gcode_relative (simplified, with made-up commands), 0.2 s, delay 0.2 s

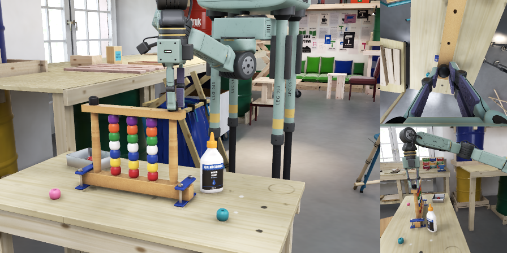R 866 53 251, -1 0 -100, -97 -22 0, 24. Camera 1731 499 414, -88 -41 -23, -42 91 0

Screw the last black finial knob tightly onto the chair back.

G91 G1 X-0.2 Y-0.5 Z-0.1 A-0.1 B-0.1 C-23.7 S0.3
